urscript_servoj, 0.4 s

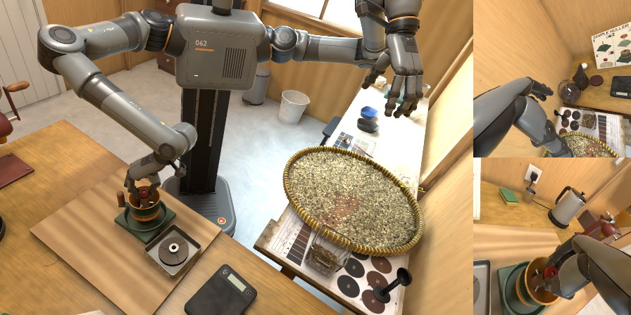R joints 78 64 -93 107 -110 98 -28, 454 -242 890, 1 1 -100, -2 -100 -1, 18, tips 16 31 123, 25 64 124, 6 66 124, -13 41 57. L joints 54 86 -12 117 86 -96 43, 524 306 1281, 0 0 -100, -100 0 0, 96, tips 17 13 122, 29 -106 123, 6 -107 125, -18 -107 121. Torso joints 670. Base. Camera 1018 -179 1557, -71 25 -66, 19 97 16
servoj([1.3575, 1.1179, -1.6177, 1.8675, -1.9271, 1.7188, -0.4843]) # right
rq_move(207) # right
set_thumb([0.016, 0.031, 0.123]) # right
set_index([0.025, 0.064, 0.124]) # right
set_middle([0.006, 0.066, 0.124]) # right
set_ring([-0.013, 0.041, 0.057]) # right
servoj([0.9435, 1.5025, -0.2080, 2.0504, 1.4953, -1.6790, 0.7545]) # left
rq_move(0) # left
set_thumb([0.017, 0.013, 0.122]) # left
set_index([0.029, -0.106, 0.123]) # left
set_middle([0.006, -0.107, 0.125]) # left
set_ring([-0.018, -0.107, 0.121]) # left
set_torso([0.670])
set_base([0.000, 0.000, 0.0000])

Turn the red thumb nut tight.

servoj([1.2153, 1.0430, -1.4747, 1.5057, -1.5089, 1.8377, 0.1312]) # right
rq_move(247) # right
set_thumb([0.020, 0.059, 0.111]) # right
set_index([0.024, 0.050, 0.120]) # right
set_middle([0.006, 0.050, 0.118]) # right
servoj([0.9426, 1.5038, -0.2053, 2.0515, 1.4976, -1.6792, 0.7550]) # left
set_base([0.000, 0.000, -0.0002])
